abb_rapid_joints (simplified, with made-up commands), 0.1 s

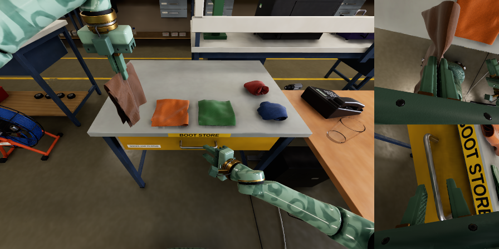R joints 29 41 -58 115 0 -37 -14, 498 -79 744, 74 53 -42, 50 0 87, 30. L joints 110 31 -75 80 145 -139 102, 582 192 1041, 4 0 -100, -1 -100 0, 3. Torso joints 230. Base. Head 0 49. Camera 192 0 1261, 66 0 -75, 0 -100 0
T_ROB_R: MoveAbsJ [28.9,40.9,-58.4,115.0,0.2,-37.2,-14.1], v10, fine, tool0;
T_ROB_R: g_MoveTo 30.0;
T_ROB_L: MoveAbsJ [109.9,31.3,-74.5,80.0,144.5,-139.2,102.1], v10, fine, tool0;
T_ROB_L: g_MoveTo 3.2;
Set_torso [230.3];
Set_base [0.0,0.0,0.0];
Set_head [0.0,48.7];

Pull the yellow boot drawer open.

T_ROB_R: MoveAbsJ [30.2,38.0,-59.1,110.7,-0.5,-35.7,-14.9], v200, fine, tool0;
T_ROB_L: g_MoveTo 0.0;
Set_base [-0.2,0.0,0.0];
Set_head [0.0,48.6];
